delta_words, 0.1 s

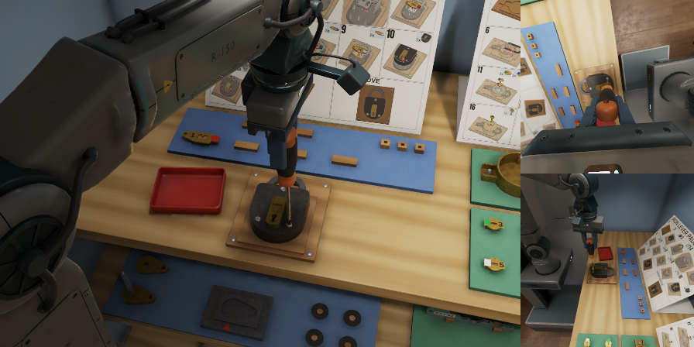R 1 521 499, 0 100 1, -34 1 -94, 31. Camera 1584, -4 75 66, 100 6 0

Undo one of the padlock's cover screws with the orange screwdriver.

R down 3 near 3 ccw 30 close 31
